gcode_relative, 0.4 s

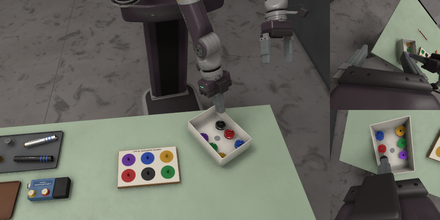R 588 56 961, 40 17 -90, 39 -92 0, 0. L 492 276 1048, 72 -9 -69, 19 -93 32, 94. Camera 1090 -192 1669, -60 7 -79, 18 98 -5

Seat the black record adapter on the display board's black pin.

T1 G91 G1 X1.5 Y2.9 Z-8.7
